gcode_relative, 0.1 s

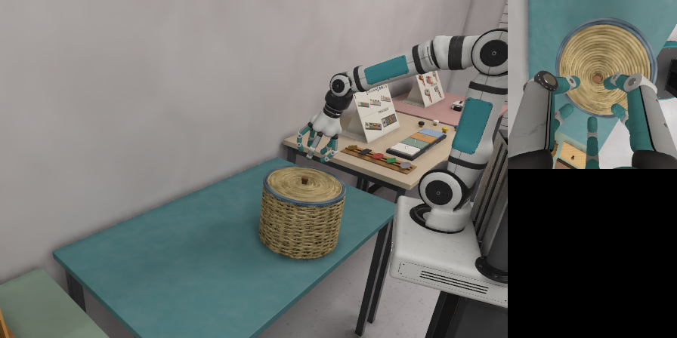R 452 -161 1111, 27 -11 -96, -49 84 -24, 67, tips 0 -43 147, 39 -12 147, 24 33 147, -24 33 147, -39 -13 147. Base. Camera 251 1093 1621, 28 -86 -43, -94 -34 7

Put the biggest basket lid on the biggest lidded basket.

G91 G1 X-1.7 Y0.7 Z6.1 A0.0 B0.0 C0.0 S87.5
M100 (thumb) 0.0 -3.6 0.1
M100 (index) 3.5 -1.1 0.1
M100 (middle) 1.8 3.1 0.1
M100 (ring) -2.0 2.9 0.0
M100 (little) -3.3 -1.1 0.0
